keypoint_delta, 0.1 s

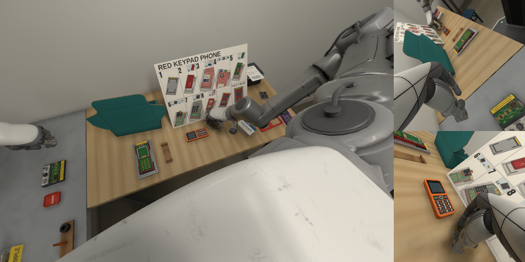R 84 637 387, 0 100 1, -84 -1 54, 4, tips 17 36 122, 18 65 124, 7 47 80, -11 43 71. L -542 486 214, -30 94 16, -91 -24 -33, 2, tips 17 -37 122, 19 -64 124, 7 -47 81, -11 -43 71. Base. Head -29 60. Camera 1444, 0 87 50, 100 0 0

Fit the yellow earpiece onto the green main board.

R500501500496500502503500498t500502500i500498500m500500500r500500500 L500500500496499498505501501t500499500i500500500m500500500r500500500
